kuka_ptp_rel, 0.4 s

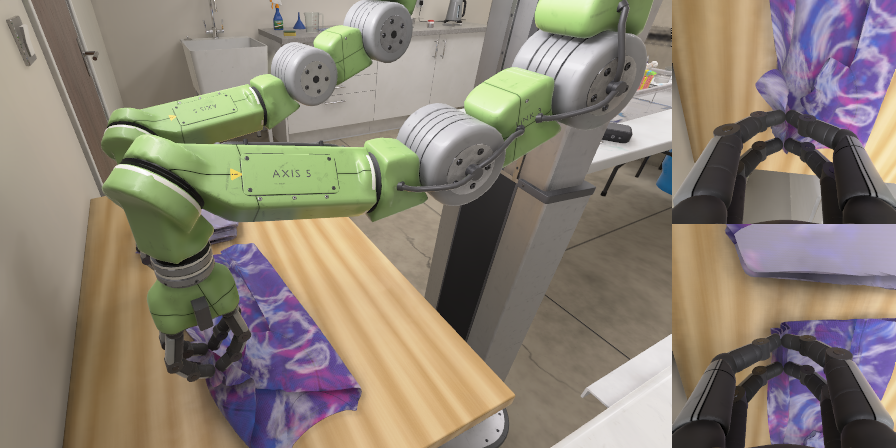R joints -12 17 40 27 149 102 -34, 582 -87 48, 0 0 -100, -97 -25 0, 0, tips 18 -9 144, 18 5 143, -18 7 144, -18 -9 144. L joints 0 -9 61 47 41 -121 55, 518 201 102, 1 0 -100, -97 -23 -1, 0, tips 18 9 144, 18 -6 143, -18 -8 143, -18 8 143. Torso joints 802. Base. Camera 465 533 518, -28 -78 -57, -94 33 1

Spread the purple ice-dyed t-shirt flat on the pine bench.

R: PTP_REL {A1 0.09, A2 -2.84, A3 2.01, A4 1.47, A5 -0.40, A6 0.89, A7 -0.50}
L: PTP_REL {A1 -0.96, A2 -7.68, A3 3.95, A4 3.39, A5 -0.54, A6 0.62, A7 9.34}
